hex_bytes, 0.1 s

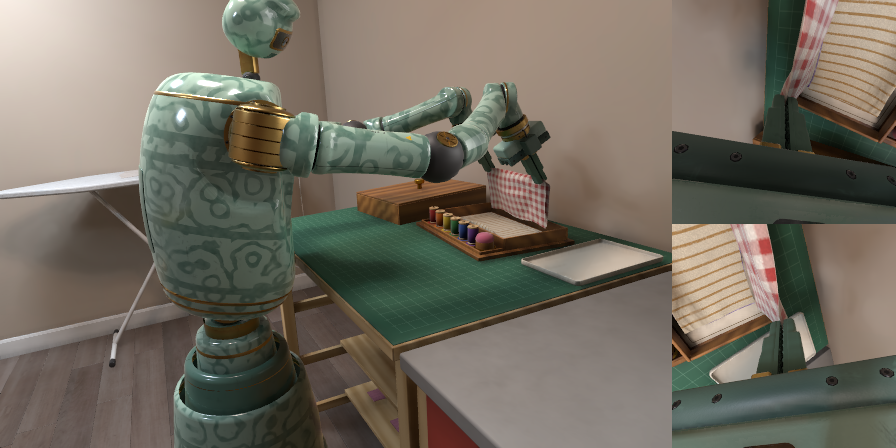R 455 223 1078, 48 87 9, 85 -49 21, 2. L 405 225 1291, 48 87 12, -85 49 -20, 2. Base. Camera 1164, -2 26 96, 100 8 0

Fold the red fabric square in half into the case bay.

800800800800800800FE1800800800800800800FFF800800800
